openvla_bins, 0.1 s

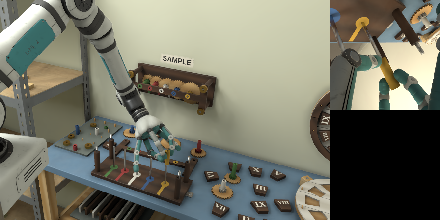R -2 155 994, 51 83 -23, 49 -50 -71, 29, tips 0 -22 145, 101 -33 138, 14 17 146, -15 18 146, -102 -33 138. Base. Camera 688, 6 -90 -43

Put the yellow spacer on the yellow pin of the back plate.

127 134 131 128 128 128 43 128 128 128 128 128 128 128 128 128 128 128 128 128 128 128 128 128 128
